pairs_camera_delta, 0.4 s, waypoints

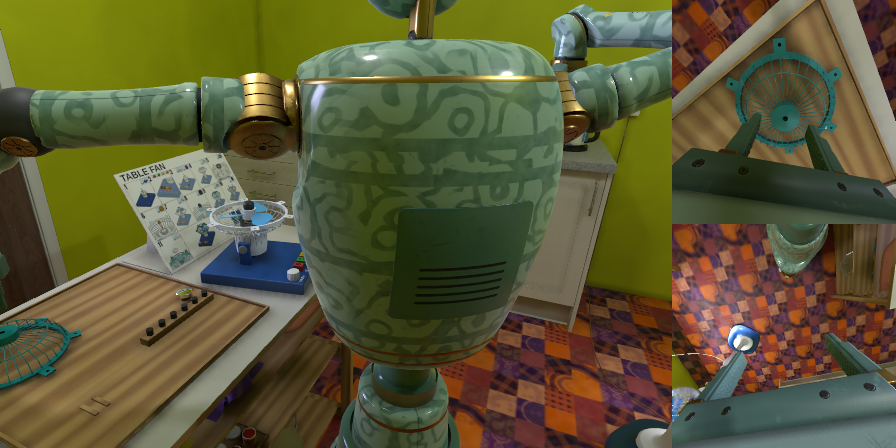R 483 -201 937, -1 92 39, -91 -17 37, 110. L -646 170 792, 0 92 38, -30 -36 88, 62. Base. Camera 573, 0 -92 -38

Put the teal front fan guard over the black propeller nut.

R: position x=+0 y=+0 z=+0 | L: position x=+3 y=+36 z=+20 rotation rx=-0.1 ry=+0.1 rz=+0.1 | base forward=+0 left=+0 turn_left=+0.0
